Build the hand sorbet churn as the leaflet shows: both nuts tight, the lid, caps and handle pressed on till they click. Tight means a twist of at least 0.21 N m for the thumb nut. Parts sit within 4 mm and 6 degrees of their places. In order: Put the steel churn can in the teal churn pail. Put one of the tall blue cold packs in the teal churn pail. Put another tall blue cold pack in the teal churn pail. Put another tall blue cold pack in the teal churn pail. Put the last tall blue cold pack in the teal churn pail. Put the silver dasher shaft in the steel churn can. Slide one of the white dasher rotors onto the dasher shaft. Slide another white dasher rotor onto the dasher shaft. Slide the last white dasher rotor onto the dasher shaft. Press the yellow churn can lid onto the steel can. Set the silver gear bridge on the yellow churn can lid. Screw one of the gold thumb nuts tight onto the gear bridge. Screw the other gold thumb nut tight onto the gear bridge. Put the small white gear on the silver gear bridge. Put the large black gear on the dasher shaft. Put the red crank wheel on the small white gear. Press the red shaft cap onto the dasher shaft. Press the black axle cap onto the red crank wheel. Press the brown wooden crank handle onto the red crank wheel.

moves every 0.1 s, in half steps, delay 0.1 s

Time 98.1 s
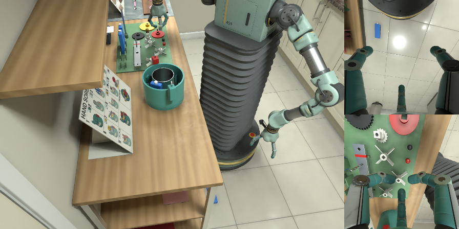C550 R475697590500600500596500471030t500477633i520511632m480511633e503626653 L626805447500600500566500575136t500576647i565462647m434462647e661686430

L499510504500504500500
hold
L502498501
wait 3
R503498500 L500498500
R504498498
hold
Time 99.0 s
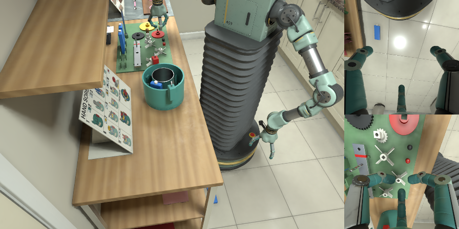C550 R475697590500600500596500471030t500477633i520511632m480511633e503625653 L626807447500600500568500573136t500576647i565462647m434462647e660689433

L500498500
hold
hold
B500500497
B500501489
B501502476
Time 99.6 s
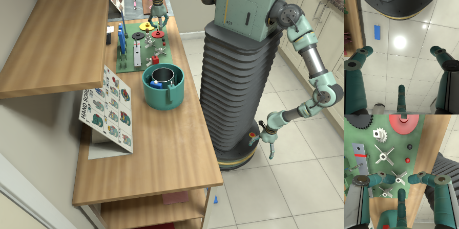C550 R475697590500600500595500470030t500477633i520511632m480511633e504626654 L625807447500600500568500573136t500576647i565462647m434462647e659689432

B501504463
B502505451
B502506441
B502506432
B502507425
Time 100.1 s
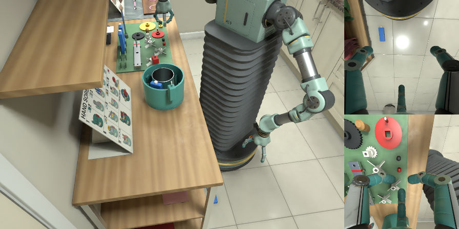C550 R484697604500600500590500457030t500477633i520511632m480511633e520626663 L613807442500600500578500563136t500576647i565462647m434462647e645689422

B503508421
B503508418
B503508418
B502507420
B502507425
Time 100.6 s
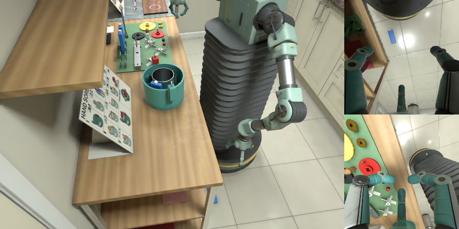C550 R509697630500600500573500432030t500477633i520511632m480511633e565626675 L583807436500600500593500537136t500576647i565462647m434462647e603689407

B502506432
B502506440
B502505450
B501504462
B501502475
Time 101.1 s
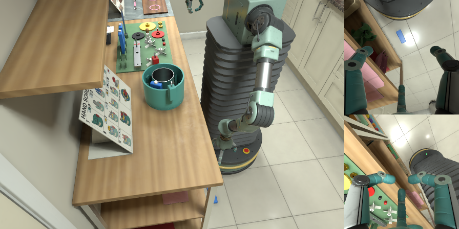C550 R531697643500600500557500418030t500477633i520511632m480511633e593626676 L561807438500600500599500516136t500576647i565462647m434462647e577689405

B500501487
hold
hold
hold
hold
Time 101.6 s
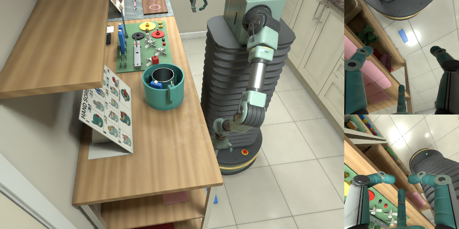C550 R534697645500600500554500416030t500477633i520511632m480511633e596626675 L558807439500600500599500512136t500576647i565462647m434462647e574689405

hold
R503502500 L501504498
R503510500e500512500 L501510498e500512500
R503518500e500522500 L502518501e500522500
R503528500e500534500 L502528501e500530497
R501532498e500538500 L502534501e498536499
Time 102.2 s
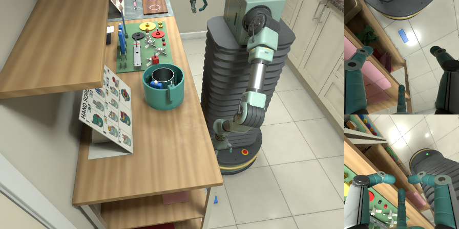C550 R534699644500600500554500416030t500477633i520511632m480511633e596627675 L558809439500600500599500512136t500576647i565462647m434462647e574691405

R501540498e500546500 L501542498e498544499
R501548498e499552502 L501548498e500550500
R503556500e497554500 L501556498e500556503
R503562500e497554500 L500562500e498560506
R503558500e497552500 L502560501e498560506
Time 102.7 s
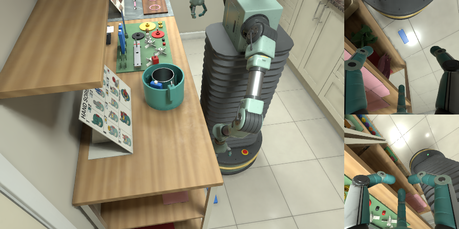C550 R534711644500600500554500416030t500477633i520511632m480511633e596639675 L558820439500600500599500512136t500576647i565462647m434462647e574703406

R503552500e497552500 L502554501e499554502
R502546501e500552500 L502546501e501550498
R503550500e500552500 L500548500e500550500
R503548500e500552500 L500548500e500550500
R501548498e497550500 L501550498e499550502
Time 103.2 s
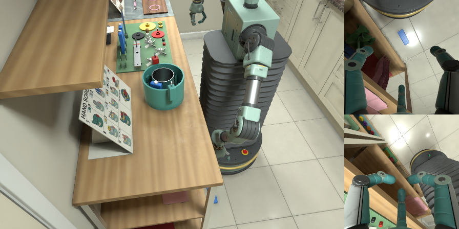C550 R534723645500600500554500416030t500477633i520511632m480511633e596651675 L558833439500600500599500512136t500576647i565462647m434462647e574715406

R500544500e497548500 L501546498e500548500
R500544500e497548500 L501544498e498548499
R503546500e500550500 L500546500e500550500
R503548500e500550500 L500548500e500550500
R503548500e500550500 L502548501e500550500
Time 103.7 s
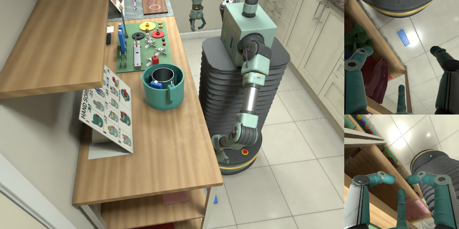C550 R534733644500600500554500416030t500477633i520511632m480511633e596661675 L558843439500600500599500512136t500576647i565462647m434462647e574725406

R503550500e497550500 L502550501e499552502
R501546498e500550500 L502546501e498548499
R501548498e500552500 L500550500e500550500
R501546498e500552500 L501548498e500550500
R503548500e500550500 L501550498e500550500
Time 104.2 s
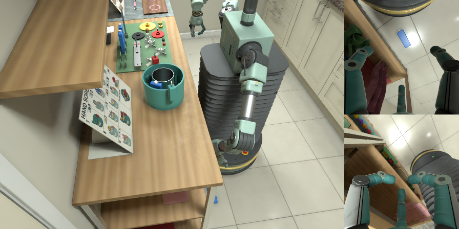C550 R534744644500600500554500416030t500477633i520511632m480511633e596672675 L558854439500600500599500512136t500576647i565462647m434462647e574737406

R503548500e500550500 L500548500e500550500
R502548501e500550500 L500548500e500550500
R500546500e500550500 L500546500e500550500
R500550500e497550500 L503550500e499552502
R501550498e497550500 L501550498e499552502
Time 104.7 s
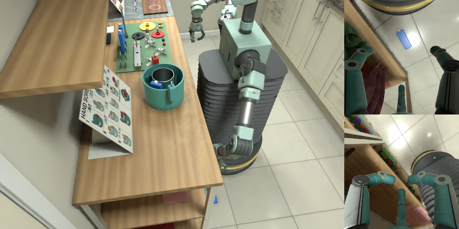C550 R534755645500600500554500416030t500477633i520511632m480511633e596683675 L558865439500600500599500512136t500576647i565462647m434462647e574747406

R503550500e500550500 L500550500e499552502
R503546500e500550500 L500546500e500550500
R503548500e500550500 L502548501e500550500
R501546498e500552500 L503548500e500550500
R501548498e500552500 L502550501e500552500
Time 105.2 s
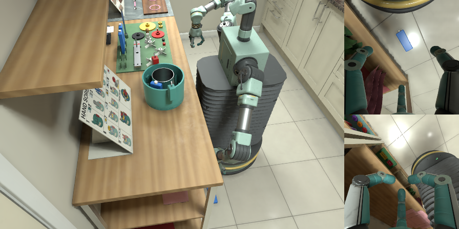C550 R534767644500600500554500416030t500477633i520511632m480511633e596694675 L558876439500600500599500512136t500576647i565462647m434462647e574758406

R500548500e500552500 L500550500e500552500
R502550501e500552500 L500550500e500552500
R502548501e500552500 L501548498e498550499
R503548500e500552500 L501550498e498552499
R501550498e500554500 L500552500e500554500
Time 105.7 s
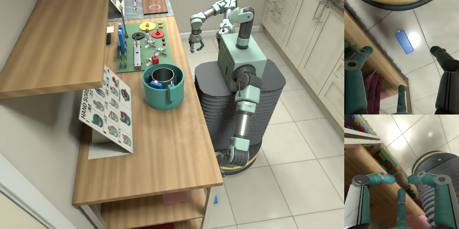C550 R534778645500600500554500416030t500477633i520511632m480511633e596705675 L558887439500600500599500512136t500576647i565462647m434462647e574770406

R501552498e499554502 L500554500e500556500
R501554498e499556502 L500554500e500556500
R502554501e500556500 L500552500e500554500
R502550501e500554500 L500550500e500552500
R502544501e500550500 L502544501e501548498
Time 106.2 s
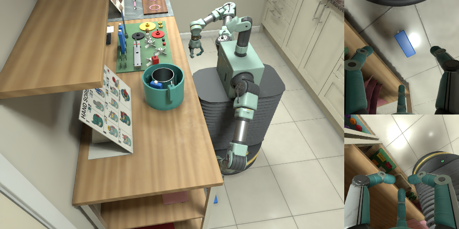C550 R534790644500600500554500416030t500477633i520511632m480511633e596718675 L558899439500600500599500512136t500576647i565462647m434462647e574782406

R501536498e501548498 L502538501e501542496
R501528498e501540498 L500528500e501534496
R501520498e500528500 L501520498e501524496
R502512501e500516500 L501512498
hold
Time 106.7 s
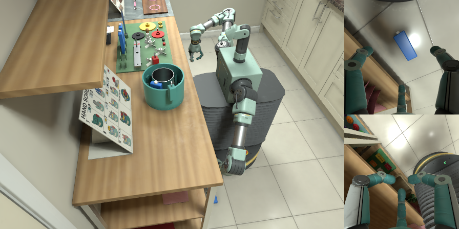C550 R534797644500600500554500416030t500477633i520511632m480511633e596725675 L558907439500600500599500513136t500576647i565462647m434462647e574788405

hold
hold
L501518498t500497500i499501500m501501500
L503540500t500490502i488507503m512507503
L506566499t500497500i497502500m503502500
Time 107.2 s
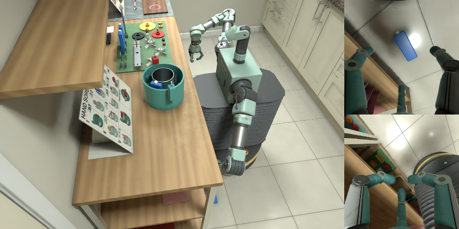C550 R534797645500600500554500416030t500477633i520511632m480511633e596726675 L558909439500600500599500512133t500574647i564463647m435463647e574789405

L508584499t500492501i488507502m512507502
L508594496t500480501i475515501m525515501
R501498498 L507594497t500499500i498502500m503502500
L506584499t500510498i512493497m488493497
L504572501500498500500
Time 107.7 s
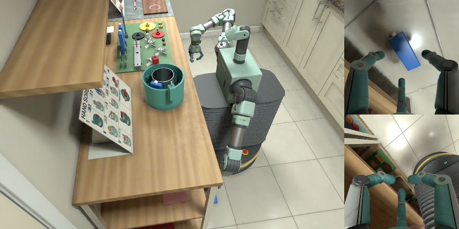C550 R534797644500600500554500416030t500477633i520511632m480511633e596726675 L560929438500600500599500513108t500565648i552470649m448470649e573804419

L503564500
L501560498
L503554500
L500544500
L497526500
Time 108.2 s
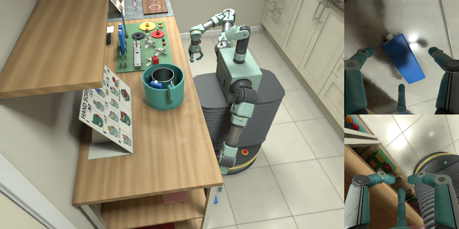C550 R534797644500600500554500416030t500477633i520511632m480511633e596726675 L560942438500600500599500513128t500572646i562464646m438464646e570814433

L496512499
hold
hold
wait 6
L500500500
L500504500
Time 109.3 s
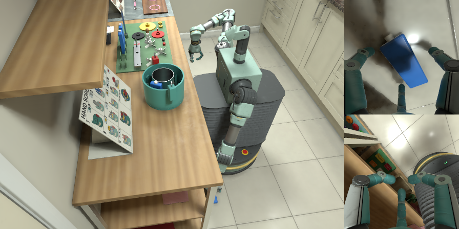C550 R534797644500600500554500416030t500477633i520511632m480511633e596726675 L560944438500600500599500513128t500572646i562464646m438464646e569815436

L500508500
L502510501
L502510501
L502508501
L502510501499502502500e488510531
